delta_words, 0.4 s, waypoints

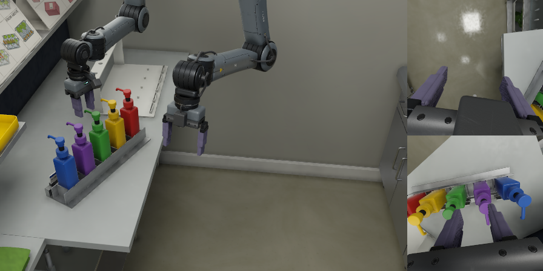R -384 877 1318, -1 100 0, -52 -1 -86, 44. L -47 823 1059, -7 99 -16, -92 0 40, 94. Base. Camera 1183, 1 60 80, 100 -1 0

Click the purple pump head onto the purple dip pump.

R right 35 up 12 away 10 tipaway 0 L right 0 B500500500
